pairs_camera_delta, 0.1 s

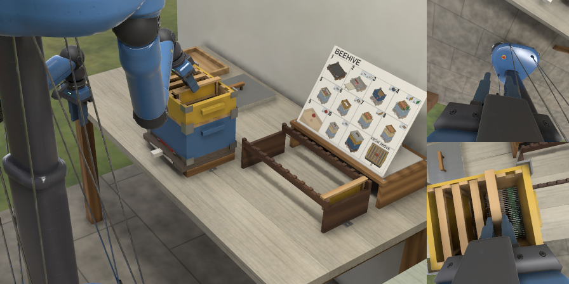R -71 -188 2283, 39 60 70, 56 45 -69, 19. L -437 -75 2210, -1 83 55, 76 37 -54, 32. Base. Camera 1381, 1 -84 -54

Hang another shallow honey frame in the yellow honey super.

R: position x=+0 y=+19 z=+11 rotation rx=+0.1 ry=-0.1 rz=+0.0 grip=-19 | L: position x=+0 y=+0 z=+0 | base forward=+0 left=+0 turn_left=+0.0
